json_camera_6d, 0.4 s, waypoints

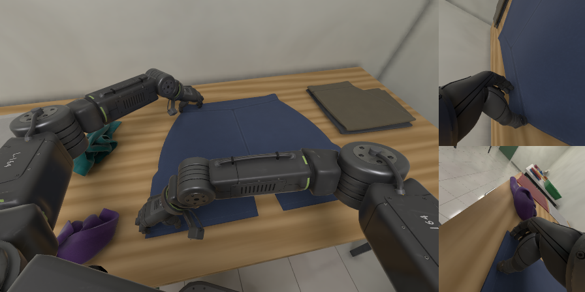R -137 196 486, 0 64 77, -99 9 -8, 57, tips 13 4 105, 18 75 105, 3 74 105, -10 75 102, -23 76 91. L -111 -145 772, -17 34 92, -89 35 -29, 58, tips 13 -4 105, 18 -75 106, 3 -75 105, -10 -75 102, -24 -76 91. Base. Head 14 50. Camera 1316, 0 -64 -77
{"right": {"position": [-0.137, 0.196, 0.486], "rotation": [0.116, 0.763, -0.636, -0.993, 0.088, -0.075], "gripper": 0.057, "thumb": [0.013, 0.004, 0.105], "index": [0.018, 0.075, 0.105], "middle": [0.003, 0.074, 0.105], "ring": [-0.010, 0.075, 0.102], "little": [-0.023, 0.076, 0.091]}, "left": {"position": [-0.111, -0.145, 0.772], "rotation": [0.422, 0.873, -0.244, -0.890, 0.349, -0.294], "gripper": 0.058, "thumb": [0.013, -0.004, 0.105], "index": [0.018, -0.075, 0.106], "middle": [0.003, -0.075, 0.105], "ring": [-0.010, -0.075, 0.102], "little": [-0.024, -0.076, 0.091]}, "base": [0.000, 0.000, 0.000], "head": [0.243, 0.872]}

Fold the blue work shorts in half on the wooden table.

{"right": {"position": [-0.137, 0.197, 0.488], "rotation": [0.116, 0.763, -0.636, -0.993, 0.088, -0.075], "gripper": 0.058, "thumb": [0.013, 0.004, 0.105], "index": [0.018, 0.075, 0.105], "middle": [0.003, 0.075, 0.105], "ring": [-0.010, 0.075, 0.102], "little": [-0.023, 0.077, 0.091]}, "left": {"position": [-0.111, -0.143, 0.774], "rotation": [0.423, 0.873, -0.244, -0.890, 0.349, -0.294], "gripper": 0.059, "thumb": [0.013, -0.004, 0.105], "index": [0.017, -0.074, 0.106], "middle": [0.003, -0.074, 0.105], "ring": [-0.010, -0.075, 0.102], "little": [-0.024, -0.076, 0.091]}, "base": [0.000, 0.000, 0.000], "head": [0.241, 0.872]}
